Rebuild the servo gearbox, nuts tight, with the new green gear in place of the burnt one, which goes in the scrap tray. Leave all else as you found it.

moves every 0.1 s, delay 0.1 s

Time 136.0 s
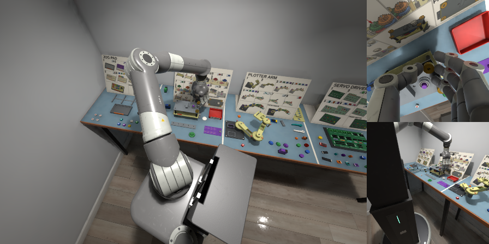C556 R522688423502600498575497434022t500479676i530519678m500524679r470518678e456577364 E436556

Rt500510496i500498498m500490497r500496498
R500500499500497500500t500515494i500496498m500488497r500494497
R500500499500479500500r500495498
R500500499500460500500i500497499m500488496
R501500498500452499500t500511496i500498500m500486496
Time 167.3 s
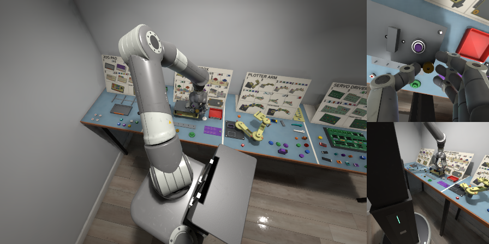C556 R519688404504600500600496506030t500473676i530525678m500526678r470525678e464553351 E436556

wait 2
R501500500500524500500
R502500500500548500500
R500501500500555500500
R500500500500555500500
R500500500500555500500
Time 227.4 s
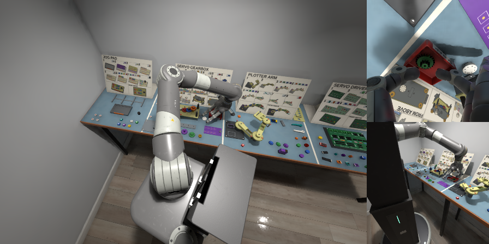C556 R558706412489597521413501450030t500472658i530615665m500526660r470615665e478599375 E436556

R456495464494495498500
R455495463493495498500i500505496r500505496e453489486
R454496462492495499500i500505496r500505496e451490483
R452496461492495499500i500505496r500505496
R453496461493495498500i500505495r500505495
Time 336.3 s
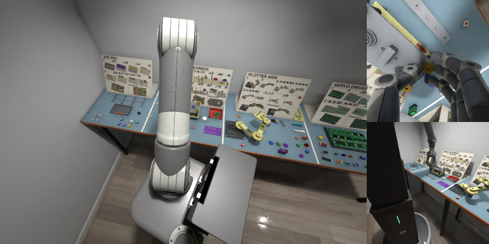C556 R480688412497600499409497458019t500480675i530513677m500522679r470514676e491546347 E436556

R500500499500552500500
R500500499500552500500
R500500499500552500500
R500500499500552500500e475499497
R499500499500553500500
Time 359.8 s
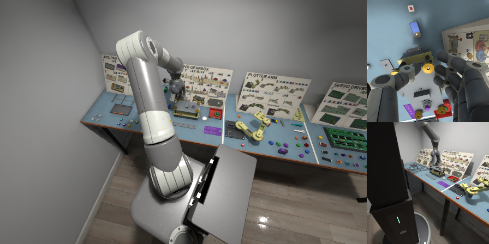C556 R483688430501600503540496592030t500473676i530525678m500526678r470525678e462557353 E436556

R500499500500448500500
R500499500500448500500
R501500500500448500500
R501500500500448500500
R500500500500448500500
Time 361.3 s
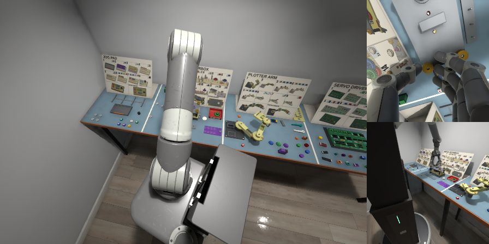C556 R484688431499600497450497413023t500476676i530521678m500523678r470522678e497557356 E436556

R500500500500498500500t500502499i500500499m500498499r500501500
Rt500505498i500499499m500496498r500500499
R500500500500503500500t500508497i500498499m500494499r500499499
R500499499500521500500t500508497m500494498r500497499
R501500499500541500500t500508497i500497499m500493498
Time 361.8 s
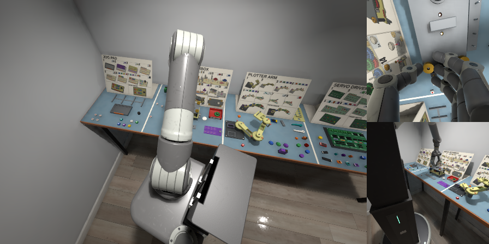C556 R484688431499600497458497409021t500478675i530518677m500523678r470519677e497558356 E436556

R500500499500551500500r500498499e483495498
R500499498500553500500t500507498
R500499498500553500500m500492498r500499500
R500500498500552500500
R499500498500552500500
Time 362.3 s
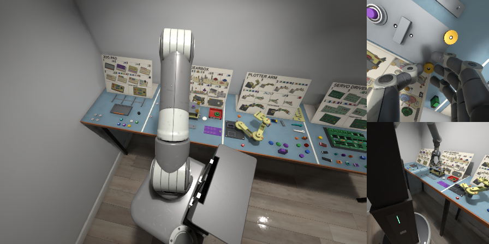C556 R484688430497600499402497479020t500479675i530515676m500523678r470516676e489555355 E436556

R499499499500552500500
R499499499500552500500t500507498r500499500
R499500499500552500500
R499500499500552500500m500491498
R499500499500553500500
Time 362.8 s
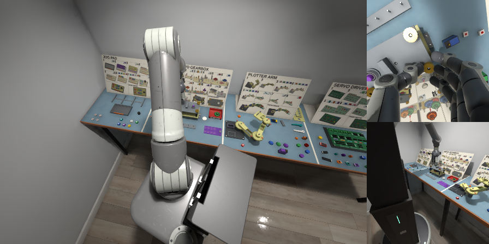C556 R484688430497600502430497571020t500480675i530515676m500523678r470515677e478554354 E436556

R499500500500553499500
R499500500500552499500
R499500500500552500500
R499500500500552500500e471510499
R499500500500552500500
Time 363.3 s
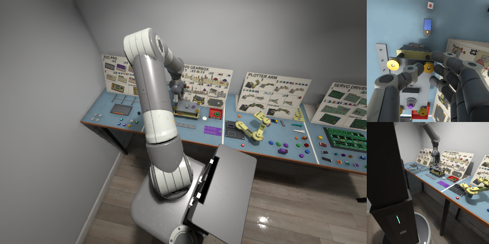C556 R483688430501600503524497597020t500480675i530515676m500523679r470515677e465556354 E436556

R499500501500552499500
R500500501500552499500
R500500501500550500500t500506498i500499500m500492497
R500500500501532500500t500502499m500497499
R500500500500511500500t500499500i500501500m500501500r500501500
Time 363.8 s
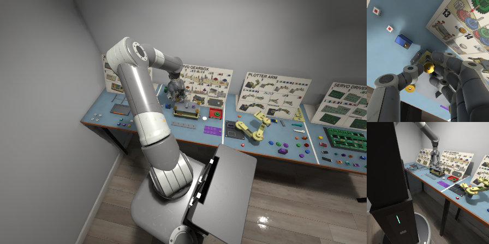C556 R483688430503600501594497533020t500480675i530515676m500523679r470515677e450564353 E436556

Rt500498500i500503500m500502500r500502500
Rt500497500i500505500m500503500r500504500
Rt500496500i500505500m500504500r500505500
Rt500496500i500504500
Ri500504501m500501500r500505501
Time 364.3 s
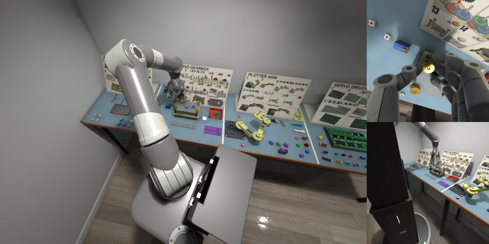C556 R483688430503600501597497523026t500476676i530519676m500526679r470518677e449564354 E436556

Rt500498500i500504501m500499499r500504501
Rm500498499r500504501
R500500500500498500500t500499500i500503501
R501500500500480500500
R502500500500459500500r500501500
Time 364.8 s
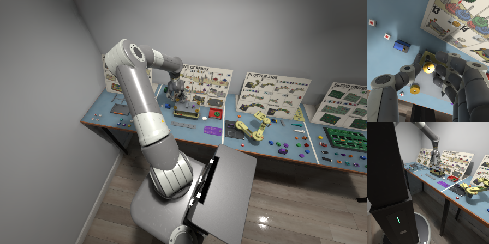C556 R483688430503600501597497525029t500473676i530523677m500526678r470524678e449564354 E436556

R502500499500449500500
R501499499500448500500
R500499499500448500500r500501500
R500500500500448500500
R501500500500447500500
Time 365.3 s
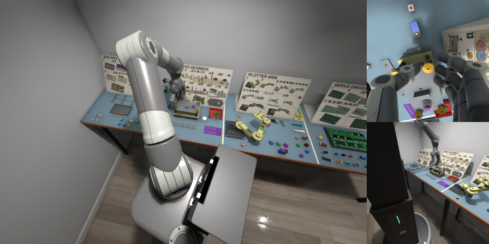C556 R483688430502600503540497592030t500473676i530525678m500526678r470525678e461557353 E436556

R501499500500448500500
R500500500500448500500
R500500500500448501500
R500499500500448501500
R501500500500448500500
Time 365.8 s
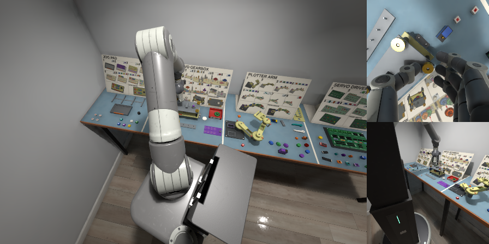C556 R484688430498600503443496582030t500473676i530525678m500526678r470525678e476554354 E436556

R500500500500448500500
R500500501500448500500
R501500501500448500500
R500500500500448500500
R499500500500448500500
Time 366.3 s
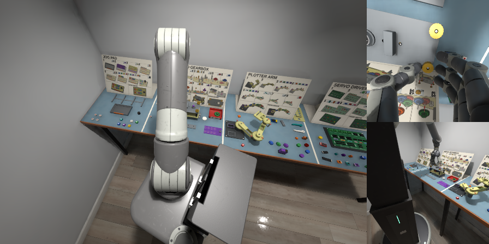C556 R484688430497600500400497495030t500473676i530525678m500526678r470525678e488555355 E436556

R500500500500448500500t500503500i500498500m500497500r500497500
R500500501500448500500t500505500i500496500m500495500r500496500
R500500501500450500500m500495500
R500500501500468500500t500505500i500496500m500495500r500496500
R500500501500489500500t500499500i500496500m500499500r500496500
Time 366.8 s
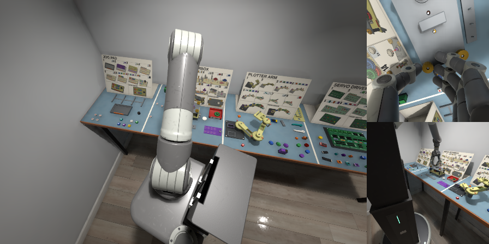C556 R484688431498600497450497413023t500476676i530522678m500522678r470522678e497557356 E436556

R500500500t500499500i500496500r500496500
Rt500502499i500501500m500498499r500501500
R501500500500503500500t500506499i500500499m500496499r500500499
R501500500500521500500t500510497i500499499m500494498r500498499
R501500499500541500500t500510497i500497499m500493498
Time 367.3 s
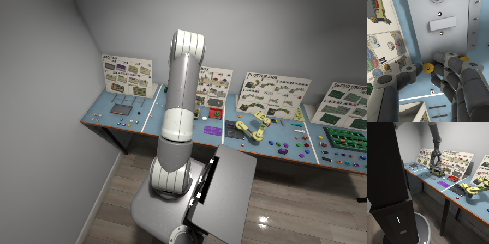C556 R484688431498600497458497409022t500477676i530519678m500523678r470520678e498558356 E436556

R500500498500551500500m500492498
R500500498500552500500i500498500r500498500e480495498
R500500498500552500500i500498500m500491498
R499500498500553500500
R499500498500552500500r500499500
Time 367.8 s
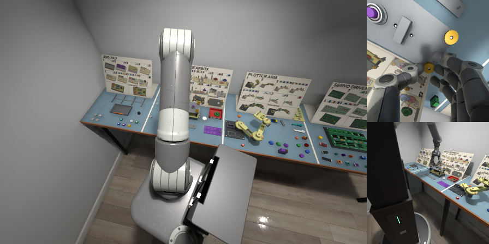C556 R484688431497600500402497478019t500480675i530516677m500523679r470516677e489555355 E436556

R499500499500552500500t500508497
R499500499500552500500
R499500499500552500500
R499500499500552500500
R499500499500552500500
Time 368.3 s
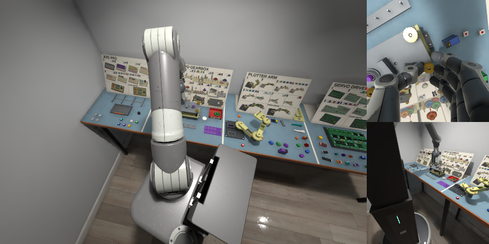C556 R484688430497600503430496571019t500480675i530515677m500523679r470515677e478554354 E436556

R498500500500553500500
R499500500500553500500
R499500500500552500500
R499500500500552500500i500499500m500490497
R499500501500552500500
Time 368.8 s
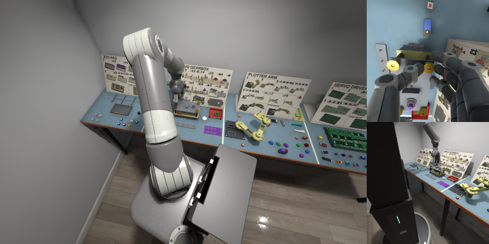C556 R483688430501600504524496597019t500480675i530515677m500523679r470515677e464556353 E436556

R499500501500552500500
R500500501500552500500
R500500501500550500500t500506498m500492497
R500500501500532500500t500502499m500497499
R500500500500511500500t500499500i500501500m500501500r500501500
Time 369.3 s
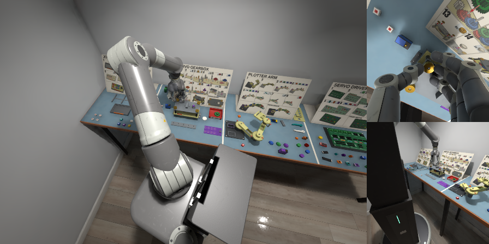C556 R483688430503600502594497533019t500480675i530514677m500523679r470515677e451563353 E436556

Rt500498500i500502500m500502500r500502500
Rt500497500i500504500m500503500r500504500
Rt500496500i500505500m500504500r500505500
Rt500495500i500508501m500502500r500507501
Ri500507501m500500499
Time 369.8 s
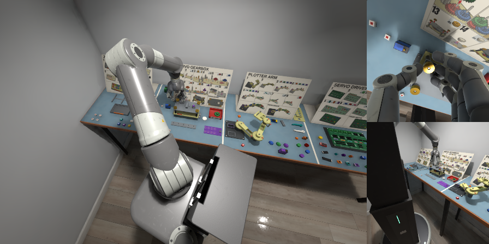C556 R483688430503600501597497523026t500477675i530517677m500526679r470519677e450564353 E436556

Rr500504501
Ri500503501
R500500500500498500500m500499500
R501500500500480499500r500501500
R502500500500459499500
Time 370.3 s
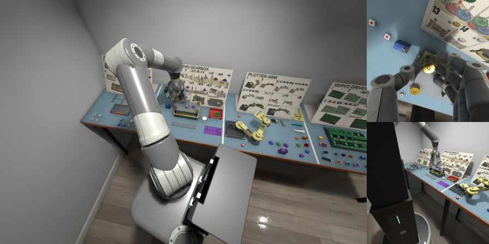C556 R483688430503600501597497525029t500473675i530524678m500526678r470524678e450564353 E436556

R501499499500449500500r500501500
R501499499500447500500
R501499500500447500500
R500500500500448500500
R501500500499448500500
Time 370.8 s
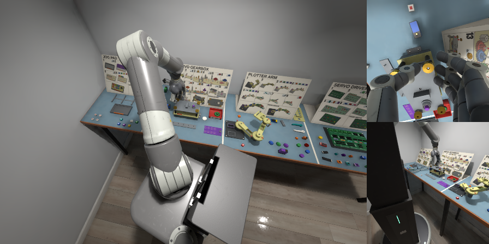C556 R483688430502600504539496592029t500473675i530525678m500525678r470525678e462557353 E436556

R500500500499448500500
R500500500500448500500
R501499500500448500500
R501500500500448500500
R500500500500448501500
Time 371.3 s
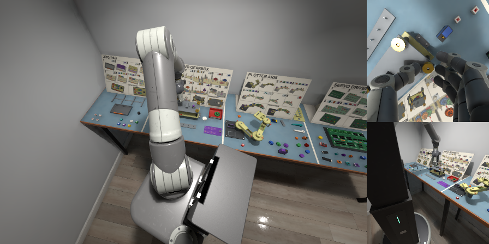C556 R484688430499600503443497582029t500473675i530525678m500525678r470525678e476554354 E436556

R500500500500448501500
R500500501500448500500
R500500501500448500500e515504503
R500500500500448500500
R500500500500448500500
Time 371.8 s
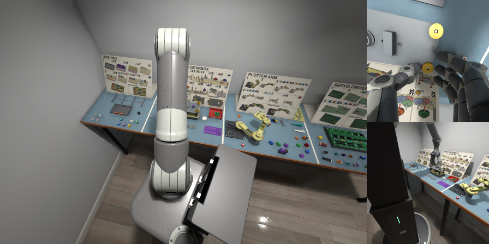C556 R484688430497600500400497495029t500473675i530525678m500525678r470525678e487555355 E436556

R500500500500448500500t500502500i500496500m500496500r500497500
R500500501500448500500t500504500i500495500m500495500r500495500
R500500501500450500500i500495500m500495500
R500500501500468500500t500504501i500495500m500498500r500495500
R500500501500489500500t500504501i500496500m500500499r500495500
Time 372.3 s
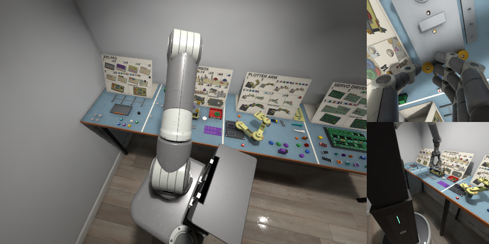C556 R484688431498600497451497413023t500475675i530521678m500522678r470521678e496557356 E436556

Rt500504500m500500499
Rt500501499m500497499r500501500
R500500499500503500500t500504498i500498499m500494499r500500499
R500500499500522500500t500508496i500496498m500492498r500498498
R501499499500545500500t500510496i500495498m500492498r500495498
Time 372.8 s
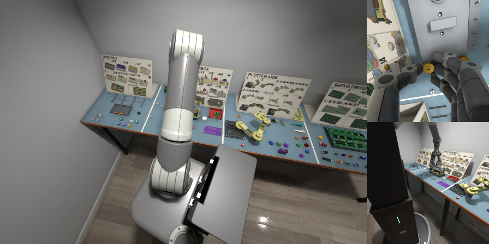C556 R484688431498600497458497409021t500478676i530517678m500522678r470518678e497557356 E436556

R501499499500555500500r500496499
R500500498500557500500m500492498
R500500498500557500500t500509497m500491497
R500499498500557500500
R499499498500556500500m500490497
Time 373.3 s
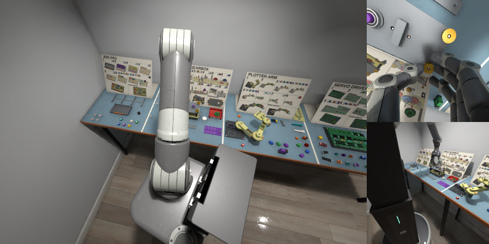C556 R484688430496600500401496486019t500480675i530512676m500522678r470514676e489555355 E436556

R499499498500556500500
R499500499500556500500i500499500r500499500
R499500499500556500500
R498499499500557500500
R498500499500557500500
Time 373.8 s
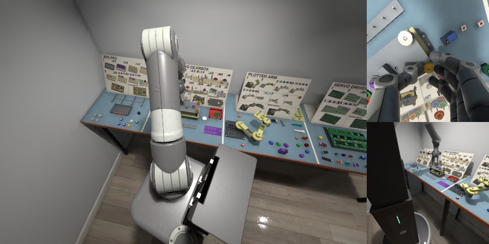C556 R484688430498600503442496581019t500480675i530512676m500523679r470513676e477554354 E436556

R498500500500556500500
R499499500500556500500
R499499501500556500500
R499500501500556500500
R499500501500556500500
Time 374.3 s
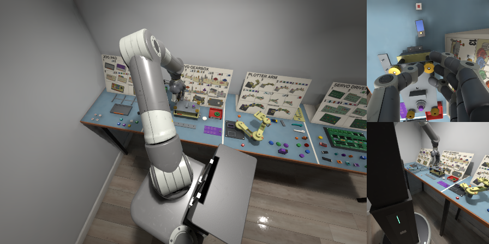C556 R483688430501600503545496589019t500480675i530511676m500523679r470513676e461557353 E436556

R500500501500557500500
R500500501500557500500e471520502
R500500501500557500500
R501500501500556500500
R501500501499556500500m500488497
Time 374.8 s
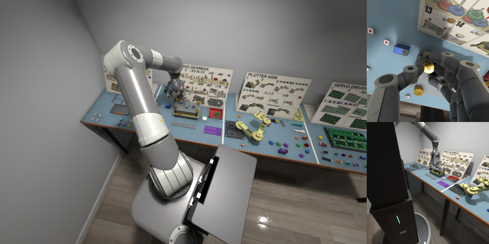C556 R483688430503600501600497500019t500481675i530511676m500523679r470513676e446567354 E436556

R501501501499557500500
R502502500500557499500
R501502500500556499500t500504500m500490497r500501501
R501503500500554500500t500500501i500503501m500493498r500503501
R501504500500535500500
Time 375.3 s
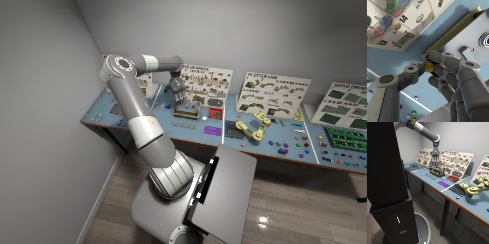C556 R483687431502600498547497412016t500482674i530511676m500521679r470513676e436578355 E436556

R501504499499512500500
hold
hold
R500500500500500500500
hold
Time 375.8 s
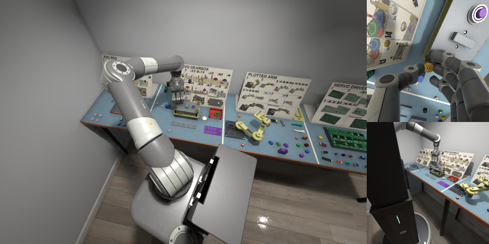C556 R483687431501600497517497401016t500481675i530514677m500521678r470515677e434582355 E436556

Rm500493498
Rr500499500
hold
R500500500500500500500m500494498
hold
Rt500502499i500499500
hold
R500500500
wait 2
Rt500501500
Rm500496499
Rm500498500
Rt500499500m500501500
Rt500498500i500502500m500502500r500502500
Rt500497500i500504500m500503500r500504500
Rt500495500i500505500m500504500r500505500
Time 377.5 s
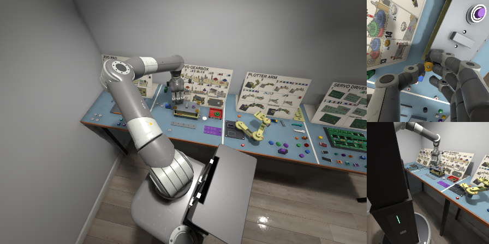C556 R483687431501600497516497401015t500481675i530513677m500520678r470515677e434582355 E436556

Rt500493500i500510500m500507500r500508500
Ri500509501m500506500r500507501
Rt500496501m500503500r500506501
Rt500497501
Ri500502500
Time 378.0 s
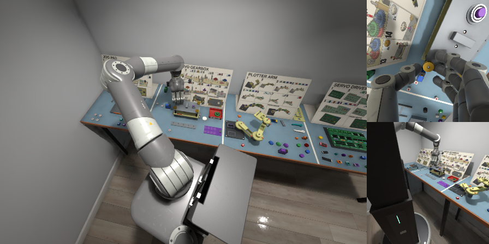C556 R483687431501600497516497401029t500474675i530524678m500526678r470524678e434582355 E436556

R501496500500498500500
R502492499500495501500i500501500r500501500
R507491498500481501500t500499500
R515493496500462500500
R519494496500451500500
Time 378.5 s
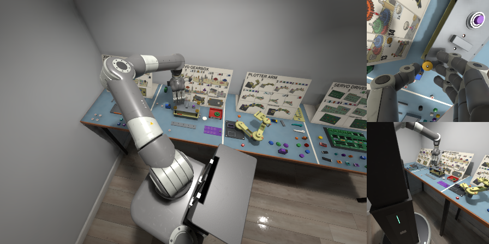C556 R485684431501600497530497405031t500472676i530525678m500526678r470525678e436578354 E436556

R520495495500448500500
R520495495500448499500
R520496495500448499500
R520498495500449500500
R520499495500449500500
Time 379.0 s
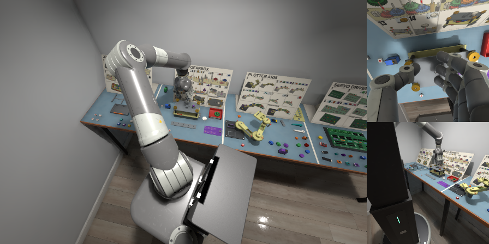C556 R496682428504600499596496472031t500472676i530525678m500526678r470526678e450564354 E436556

R520499495500449500500
R520499495500448500500
R521499496500448500500
R521500495500449500500
R520501495500449500500
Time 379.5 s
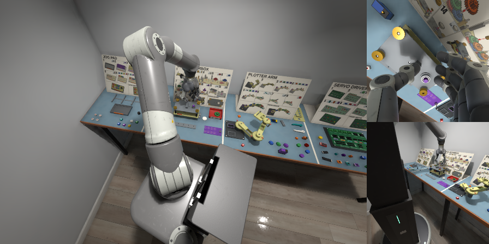C556 R507681426503600503575496566031t500472676i530525678m500526678r470526678e468554353 E436556

R520502495500449500500
R521502495500449500500
R521502496500449500500
R518505496500453500500
R515508497500461500500
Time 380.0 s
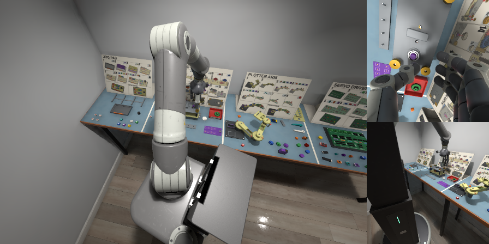C556 R519683423499600504486496599031t500472676i530525678m500526678r470526678e488550351 E436556

R510510498500475500500
R504512499500490500500t500502500i500499500m500499500r500499500
R500509499t500505500i500496500m500490500r500496500
hold
Rt500505500i500496500m500495500r500496500
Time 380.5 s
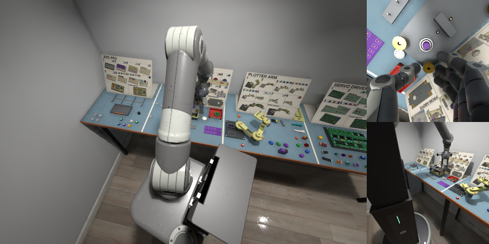C556 R523688422498600503448496586028t500473676i530525678m500524678r470525678e496553352 E436556

Rt500505500i500496500m500501499r500496500
Rt500505500i500496500m500501499r500496500
Rt500500499i500496500r500496500
R500500500t500502499i500501500m500495499r500500499
Rt500506497i500500499m500493498r500499499
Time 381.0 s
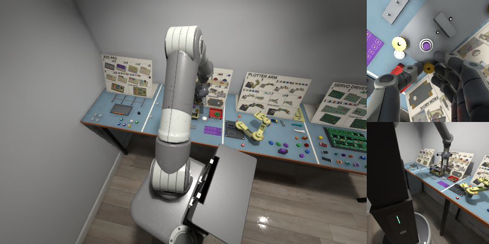C556 R523688422498600503449496586023t500478676i530518678m500524678r470518678e496552353 E436556

Rt500510497i500498499m500492498r500498499
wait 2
Rm500491498
Ri500499500r500499500
hold
R499500501500501500500
R499500500500516500500
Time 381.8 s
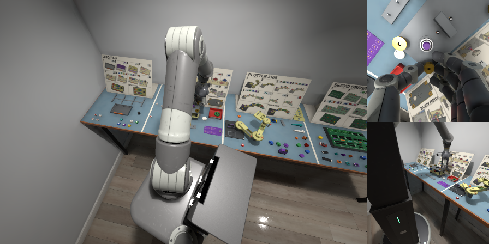C556 R523688422498600503449496586020t500480675i530516677m500523679r470516677e496552353 E436556

R499500500500537500500
R499500500500548500500
R499500500500550500500
R499500501500551500500
R499500501500551500500
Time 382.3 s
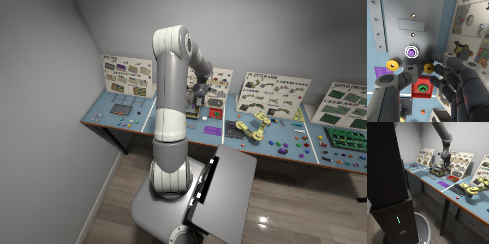C556 R523688422500600504522496597020t500480676i530516677m500523679r470516677e487553354 E436556

R499500501500551499500
R499500501500551500500
R500500501500551500500
R500500501500551500500
R500500501500551500500e474519508
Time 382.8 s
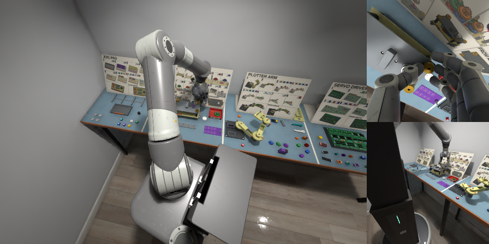C556 R522688423503600502594496535020t500480676i530516677m500523679r470516677e473559358 E436556

R501500501500551500500
R501500501500551500500i500499500m500490497r500499500
R501500501500550500500m500491498
R501500500500535500500t500503499m500496499
R501500500500514500500t500499500i500501500m500501500r500501500
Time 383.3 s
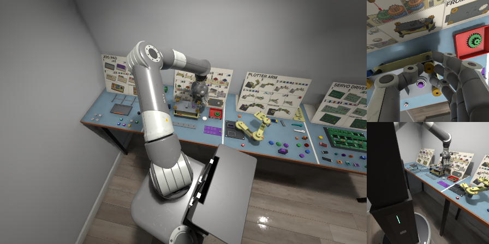C556 R522688423503600499583497444020t500480676i530515677m500523679r470515677e461570362 E436556

Rt500498500i500503500m500502500r500503500
R500500500500500500500t500497500i500504500m500503500r500504500
R500500500t500496500i500505500m500504500r500505500
Rt500495500i500506501m500502500r500506501
Rt500496500i500506501m500500499r500506501
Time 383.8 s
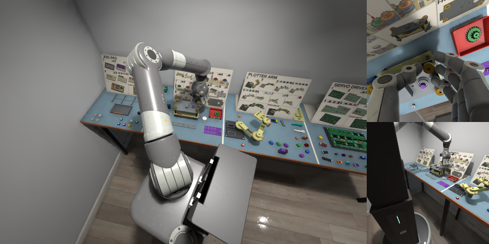C556 R522688423503600498579497439028t500476676i530519677m500527679r470519677e460571362 E436556

hold
Ri500503501m500499499
R500500500500499500500
R500500499500484500500r500501501
R501500498500463500500
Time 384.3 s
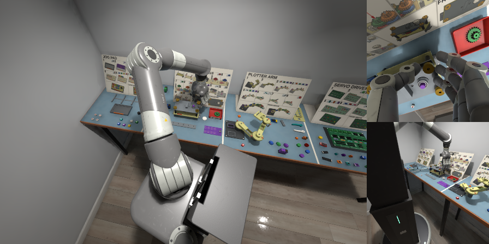C556 R523688423503600498582497442030t500473676i530525678m500526678r470524678e460571362 E436556

R502500498500452500500
R501499499500450500500
R500499500500449500500
R500499500500449500500
R500500500500449500500
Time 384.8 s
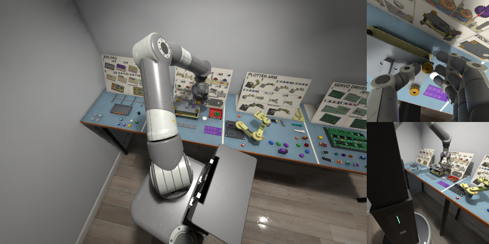C556 R523688423503600501595497531030t500473676i530525678m500526678r470525678e470562359 E436556

R500500500500449500500
R500500499500449500500
R500500499500450500500
R500499500500450500500
R500499500500449500500
